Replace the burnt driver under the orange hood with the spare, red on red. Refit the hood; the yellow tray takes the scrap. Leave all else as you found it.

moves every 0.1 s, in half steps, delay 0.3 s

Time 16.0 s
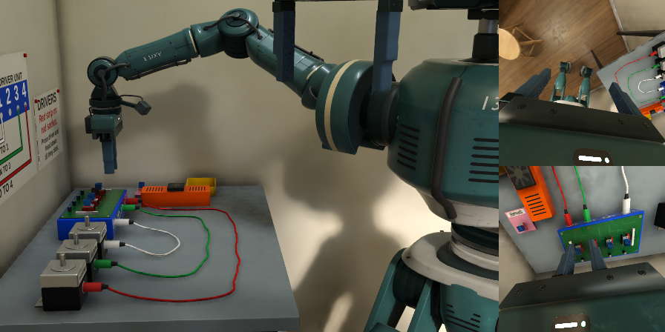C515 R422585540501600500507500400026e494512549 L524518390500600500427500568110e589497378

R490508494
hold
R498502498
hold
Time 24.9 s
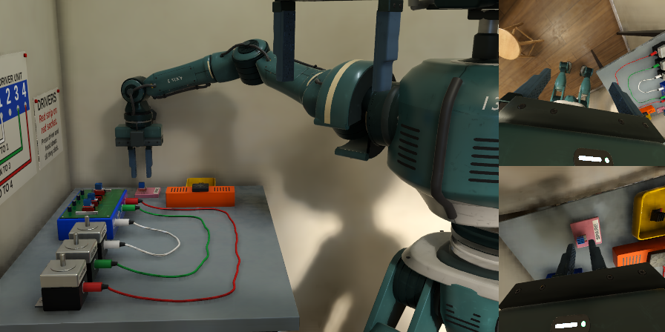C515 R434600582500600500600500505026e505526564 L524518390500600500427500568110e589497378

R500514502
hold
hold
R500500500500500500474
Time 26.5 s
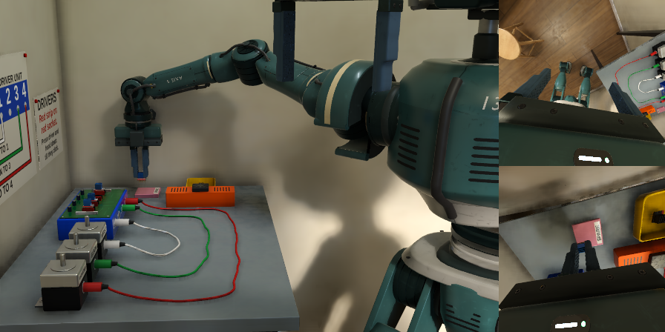C515 R434597582500600500600500505013e505525564 L524518390500600500427500568110e589497378

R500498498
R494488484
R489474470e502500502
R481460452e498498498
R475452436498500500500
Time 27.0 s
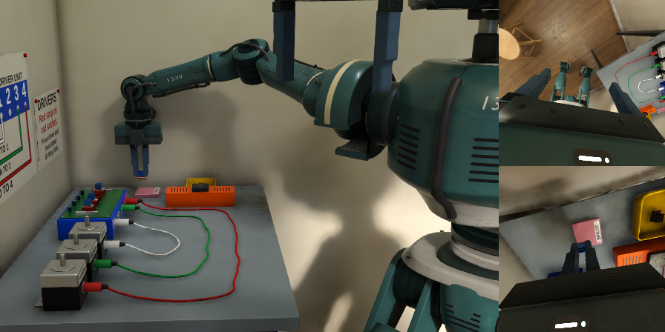C515 R433596580500600501600500506013e505525564 L524518390500600500427500568110e589497378

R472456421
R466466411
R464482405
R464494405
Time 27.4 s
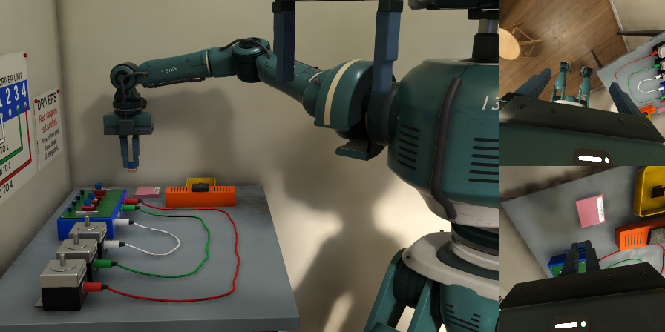C515 R428586565500600500600500506013e503524563 L524518390500600500427500568110e589497378

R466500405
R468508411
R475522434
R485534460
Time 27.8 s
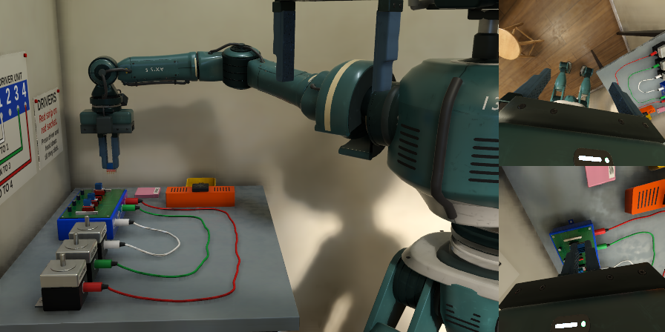C515 R421584544500600500600500506013e496530558 L524518390500600500427500568110e589497378

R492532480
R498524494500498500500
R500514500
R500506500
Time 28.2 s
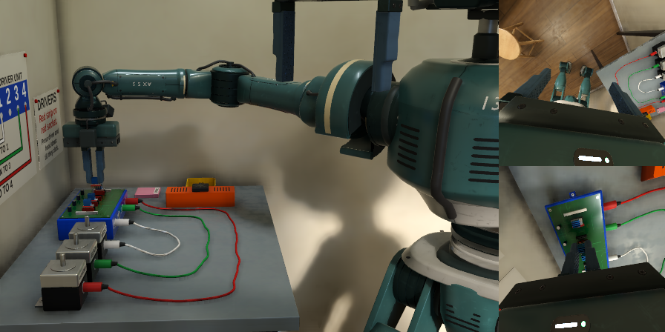C515 R418590537500600500600500506013e491538554 L524518390500600500427500568110e589497378

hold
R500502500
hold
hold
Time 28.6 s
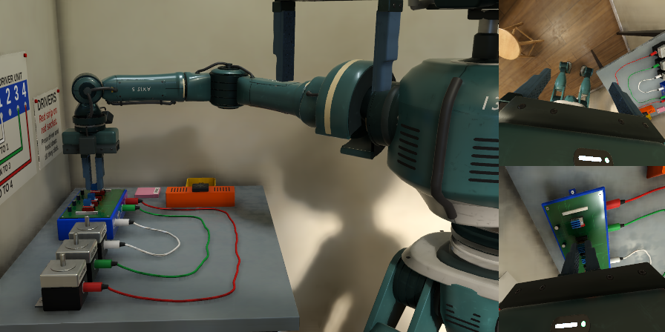C515 R418591537500600500600500506013e491539554 L524518390500600500427500568110e589497378

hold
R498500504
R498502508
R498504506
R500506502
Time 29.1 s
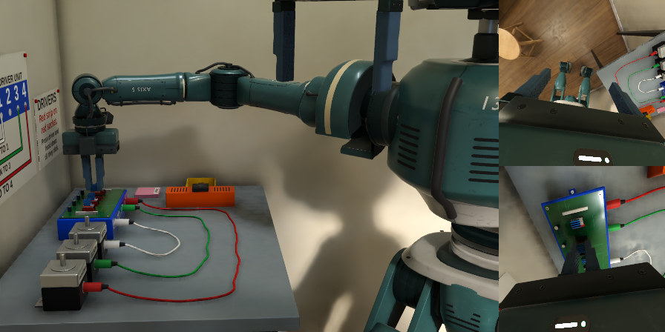C515 R417592537500600500600500506013e491539554 L524518390500600500427500568110e589497378

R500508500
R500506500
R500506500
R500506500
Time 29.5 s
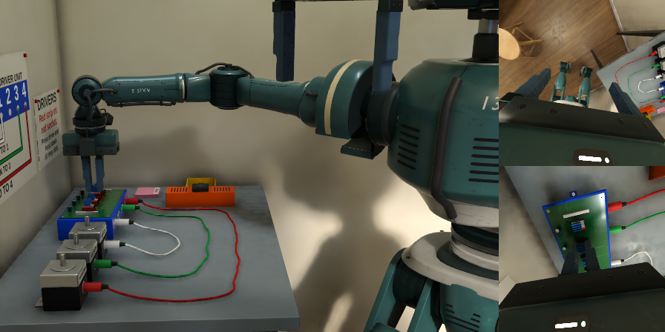C515 R417593538500600500600500506013e491539554 L524518390500600500427500568110e589497378

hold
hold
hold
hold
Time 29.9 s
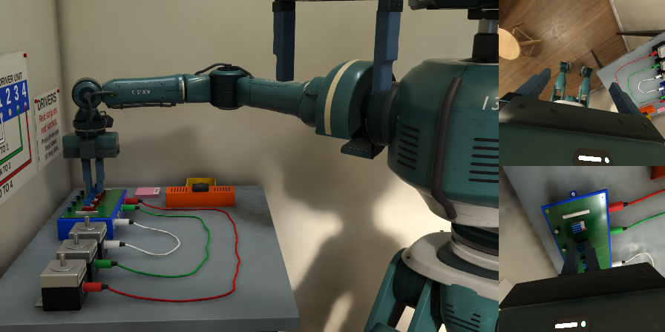C515 R417594538500600500600500506013e491539554 L524518390500600500427500568110e589497378

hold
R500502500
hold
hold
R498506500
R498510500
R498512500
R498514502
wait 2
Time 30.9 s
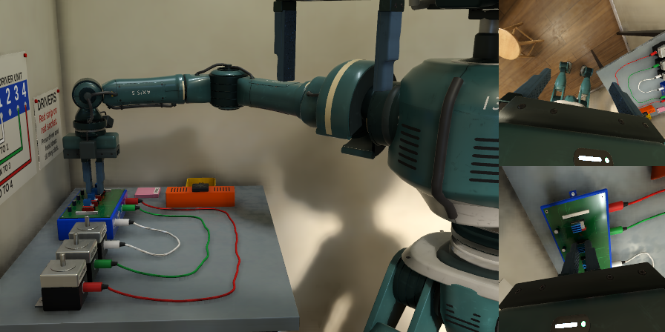C515 R417594537499600500600501506013e491539554 L524517390500600500427500568110e589497378

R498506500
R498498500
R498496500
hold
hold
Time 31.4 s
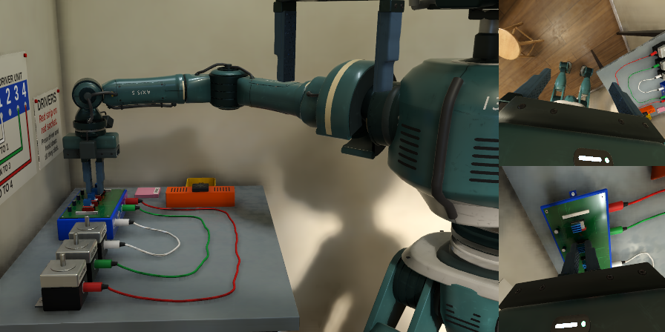C515 R417594538500600500600500506013e491539554 L524518390500600500427500568110e589497378

R498498502
R498500502500500500514
R498500502500500500511
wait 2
R500496498
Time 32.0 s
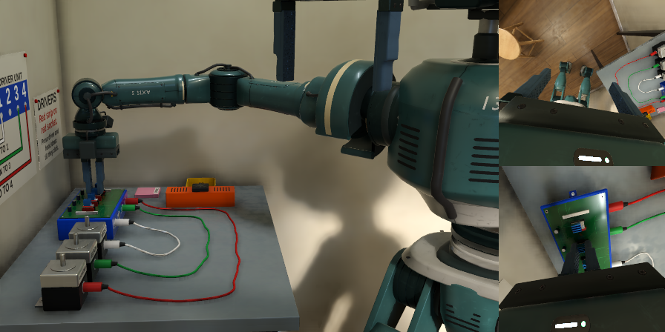C515 R417594538500600500600500506024e490539554 L524518390500600500427500568110e589497378

R500478498
R506460502500504500539
R526454512500516500500
R548460525500530500500
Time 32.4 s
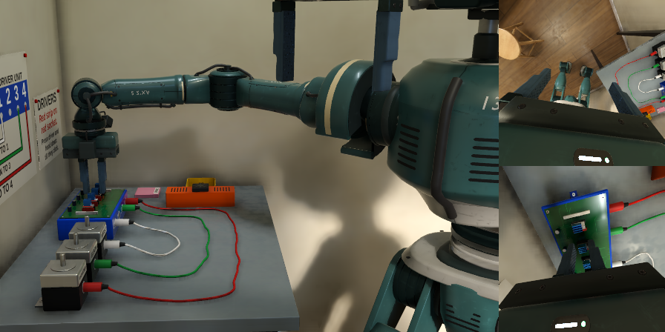C515 R417592538500600500600500506024e490539553 L524518390500600500427500568110e589497378

R559478531500546500500
R561498531498556500500e557436531
R563506531498560500500e557450529
R563506531500560500500
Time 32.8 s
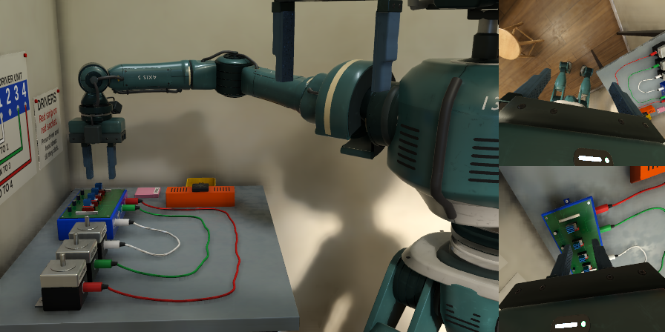C515 R426585542500600501599500485051e498525559 L524518390500600500427500568110e589497378

R561506531500560500500
R561506531500560500500
R561506531500558500500
R561504531500558500500
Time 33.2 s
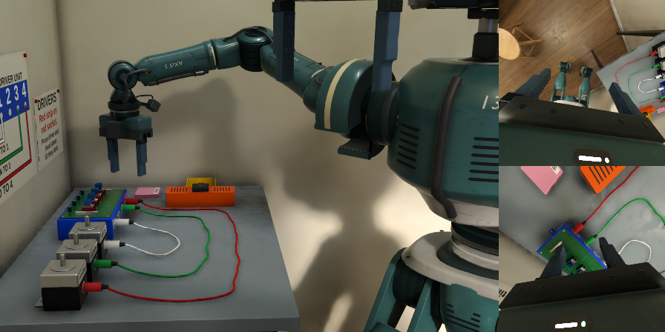C515 R439586549500600500582500443063e511514565 L524518390500600500427500568110e589497378

R561504531500560500500
R561506531500560500500
R563510531500560500500
R563514531500556500500
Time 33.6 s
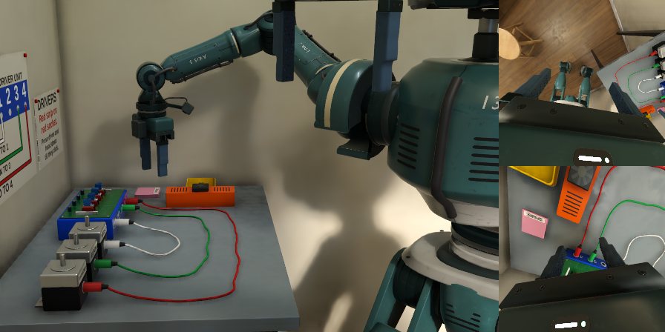C515 R453588556500600500549500413063e522506566 L524518390500600500427500568110e589497378

R559518529500540498500
R555522527500524498500
R540518521500512500500
R524512512
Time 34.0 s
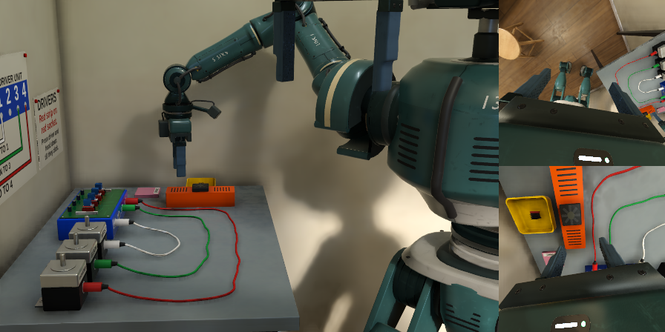C515 R465590562500600500514500401063e532500566 L524518390500600500427500568110e589497378

R512506506
R506504502e506506504
hold
hold
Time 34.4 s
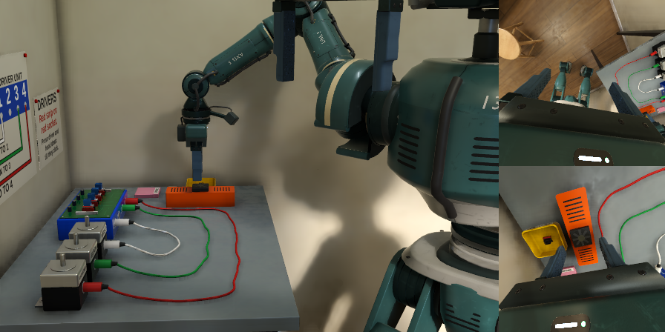C515 R472594566500600500506500400063e536499566 L524518390500600500427500568110e589497378

R500500502
hold
hold
hold
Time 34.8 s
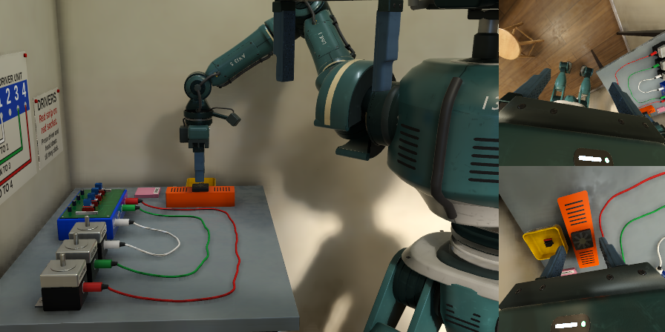C515 R473594566500600500506500400063e537500567 L524518390500600500427500568110e589497378

R500516498
R500534498
R502546498
R502548498
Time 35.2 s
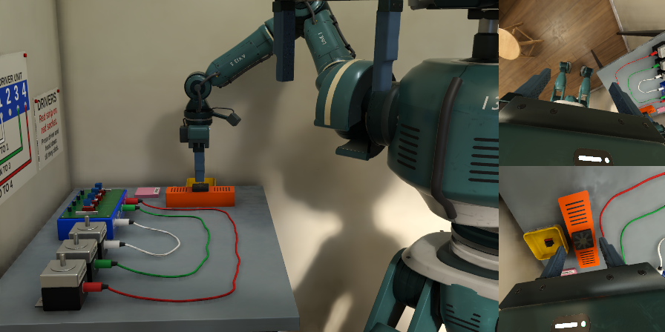C515 R473596566500600500506500400063e536500567 L524518390500600500427500568110e589497378

R502540498
R502526498
R502512500
R500504500
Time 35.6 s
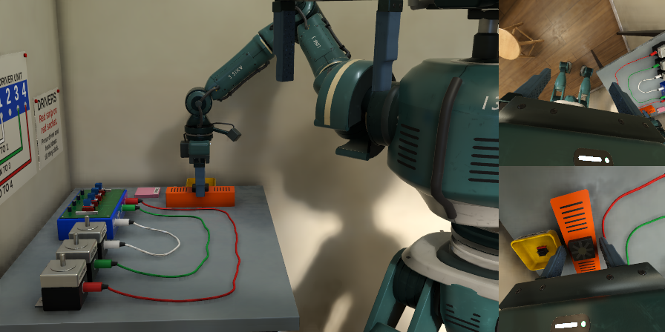C515 R473605566500600500506500400063e532503568 L524518390500600500427500568110e589497378

hold
R500500500500500500460
R500500500500500500460
R500500500500500500460
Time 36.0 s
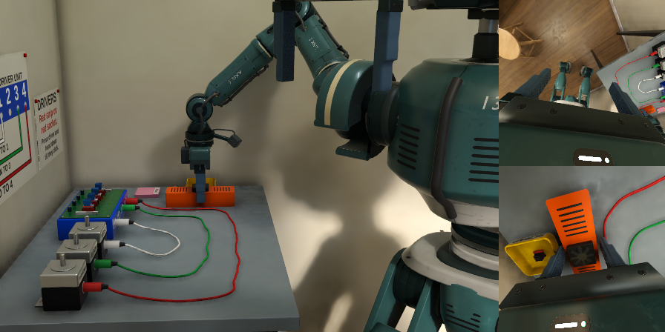C515 R473607565500600500506500400063e531504568 L524518390500600500427500568110e589497378

R500500500500500500460
R500500500500500500490
R500500500500500500490
R500496500500500500490
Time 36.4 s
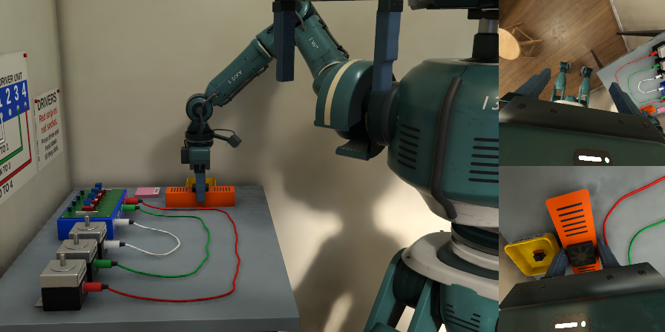C515 R473607565500600500506500400051e531504568 L524518390500600500427500568110e589497378

R500480500
R500462500
R500452498
R500454498
R500472500
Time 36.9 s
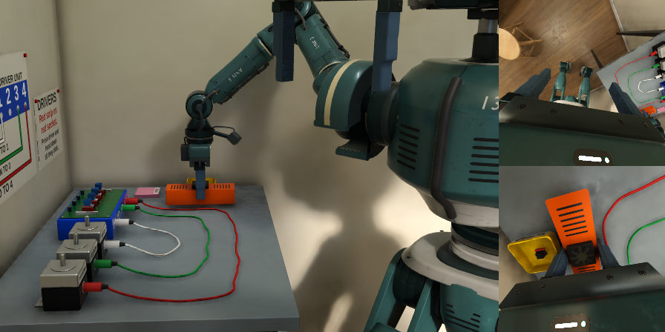C515 R473601565500600500506500400051e533502567 L524518390500600500427500568110e589497378

hold
hold
R500500500
R498496498
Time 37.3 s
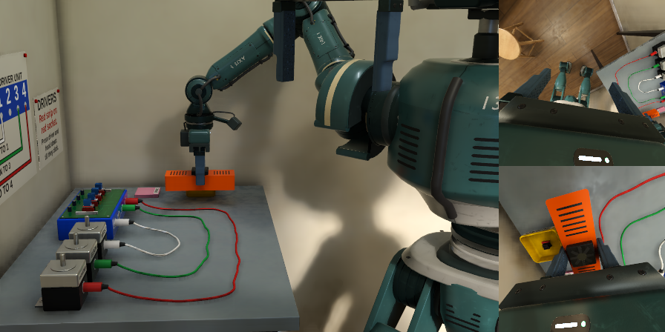C515 R473596565500600500506500400051e536500566 L524518390500600500427500568110e589497378

R486482492500498500500
R472466485500494500500
R460456477500478498500e486504500
R451450471500460500500e480512504
R447458469500448500500
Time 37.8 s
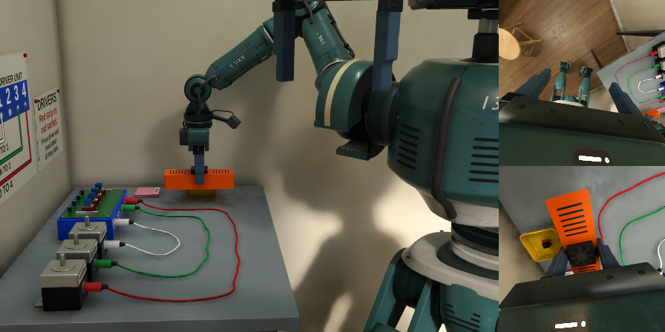C515 R471593564500600500508500400051e535499566 L524518390500600500427500568110e589497378

R447468469500444500500
R445480467500442500500
R443488467498442500500
R441494465498440500500
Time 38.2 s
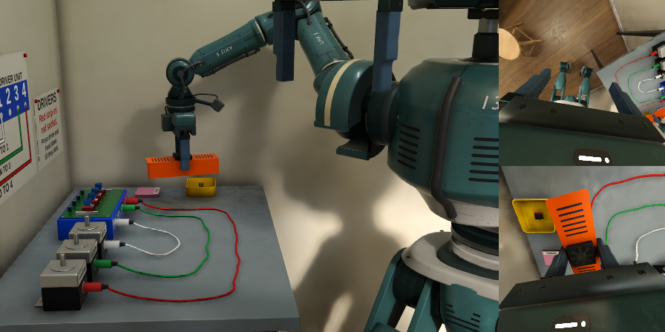C515 R459583557500600500543500410051e529502566 L524518390500600500427500568110e589497378

R441498465500440500500
R441502465500442500500
R441502467500442500500
R441500467500440502500
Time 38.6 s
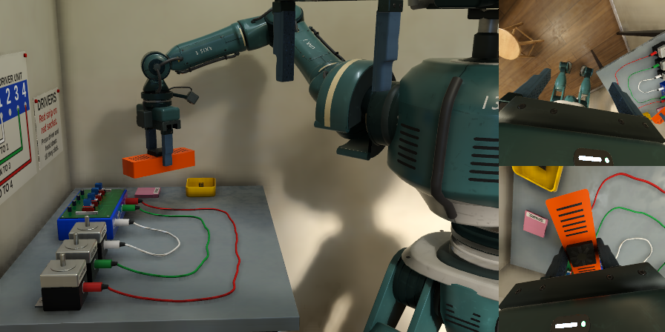C515 R448581551500600500575499434051e517509566 L524518390500600500427500568110e589497378

R441500465500440502500
R437500461500442500500
R435502461500446500500
R439512463500464500500
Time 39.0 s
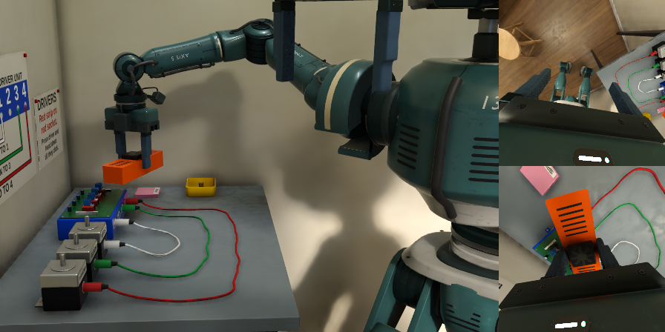C515 R435581543500600500596500473051e505518562 L524518390500600500427500568110e589497378

R447520467500484500500
R466522479
R482518490
R490508494500500502500
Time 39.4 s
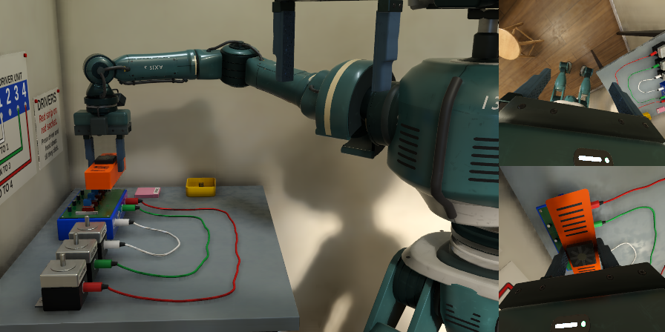C515 R422582535501600500600499505051e492534555 L524518390500600500427500568110e589497378

R496504496
R498502498
hold
hold
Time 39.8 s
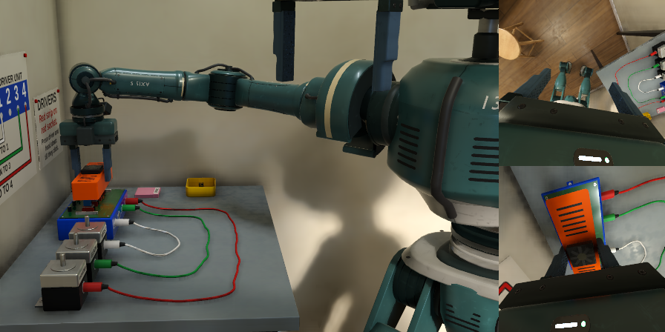C515 R418586532500600500600500506051e490540553 L524518390500600500427500568110e589497378

hold
R500508502
R500518502
R500524502
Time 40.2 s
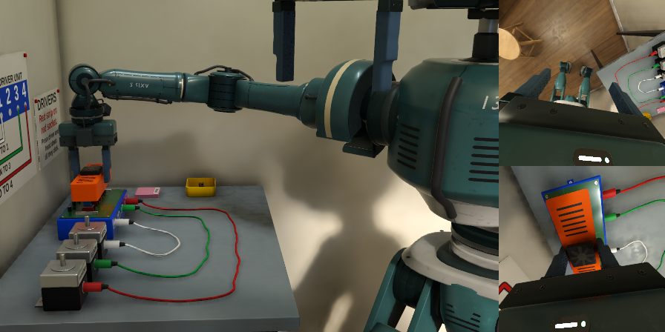C515 R418586532500600500600500506051e490541553 L524518390500600500427500568110e589497378

R500524502
R500520500
R500516500
R500512500
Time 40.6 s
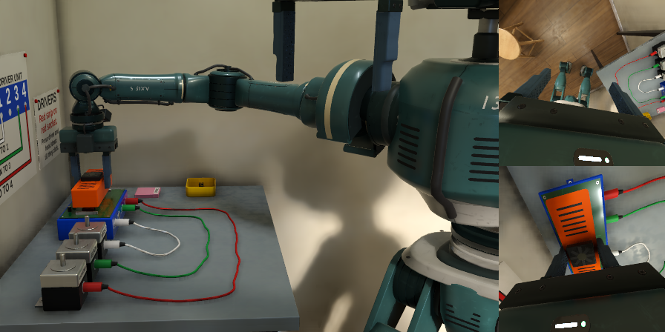C515 R418591533500600500600500506051e490540553 L524518390500600500427500568110e589497378

R500512500
R500514500
R500514500
R498514500500500500500
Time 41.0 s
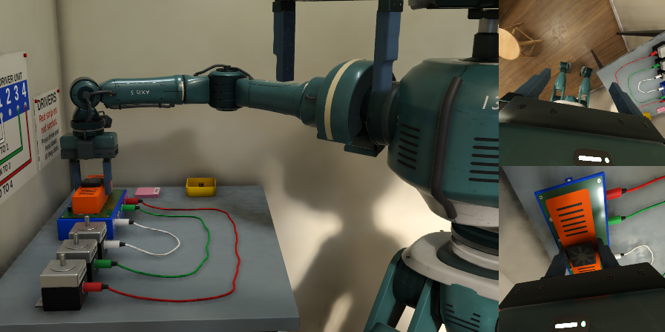C515 R418594532500600500600500506051e490540553 L524518390500600500427500568110e589497378

R498514502
hold
hold
R498506502
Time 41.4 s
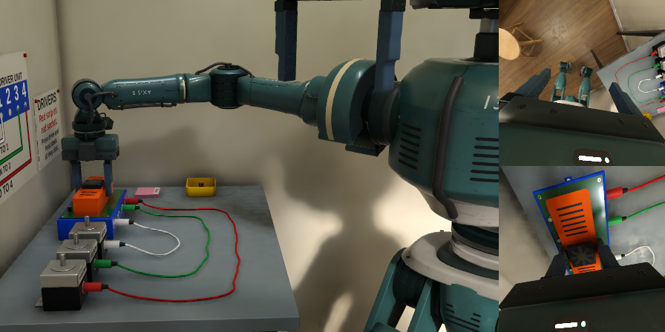C515 R418594532499600499600501506051e490538553 L525517390500600500427500568110e589497378

R498498500
hold
R498496502
hold
hold
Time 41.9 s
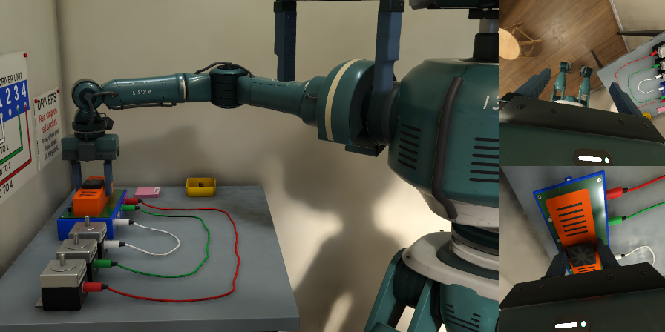C515 R418594532499600499600501506051e491538554 L524518390500600500427500568110e589497378

R498498502
R498500500500500498523
hold
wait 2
R502496500
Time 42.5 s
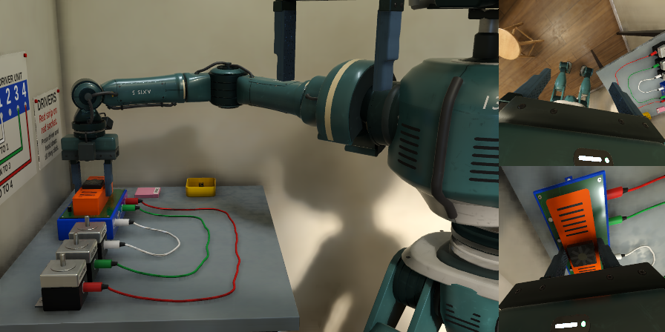C515 R418594532500600499600500506066e490539553 L524518390500600500427500568110e589497378

R500484500
R500464500
R500446500
R504432498
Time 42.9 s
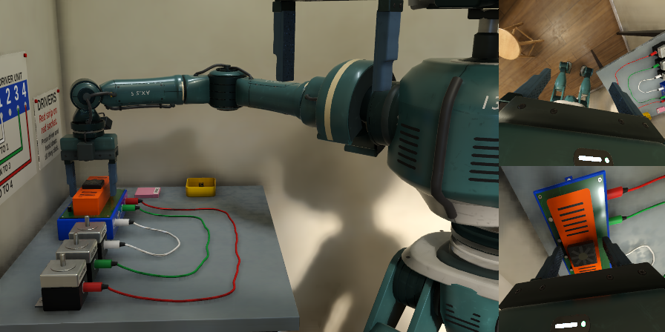C515 R418593532500600500600500506074e490539553 L524518390500600500427500568110e589497378

R522428492
R540428489e528442525
R554432487
R560444485
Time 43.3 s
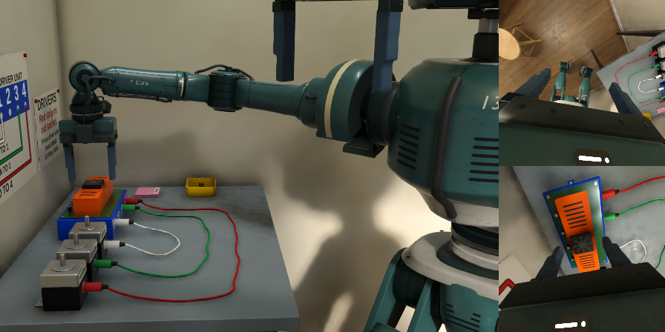C515 R420578532500600499600500506074e491538554 L524518390500600500427500568110e589497378

R558456485
R548462487
R536470489
R524480492
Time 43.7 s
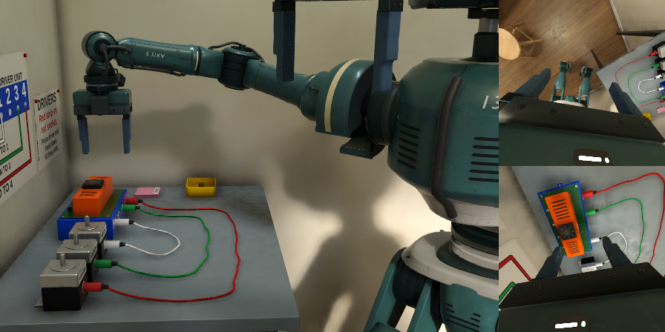C515 R432566529499600500600500506074e499524560 L524518390500600500427500568110e589497378

R512490496
hold
hold
hold
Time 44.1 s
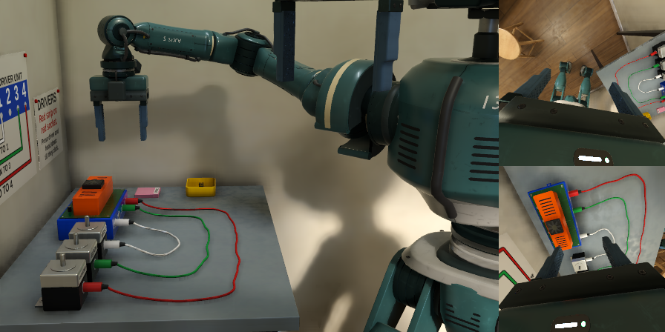C515 R438561528500600500600500506074e503520562 L524518390500600500427500568110e589497378

hold
hold
hold
hold
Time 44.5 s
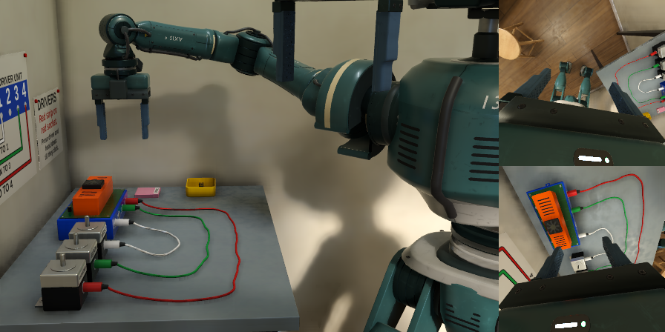C515 R438561527500600500600500506074e503520562 L524518390500600500427500568110e589497378

hold
hold
hold
hold
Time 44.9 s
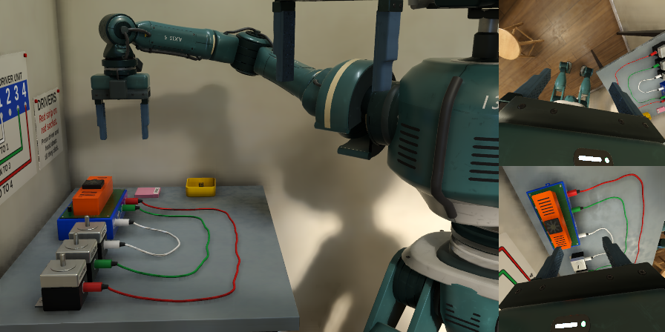C515 R438561527500600500600500506074e503521562 L524518390500600500427500568110e589497378

done
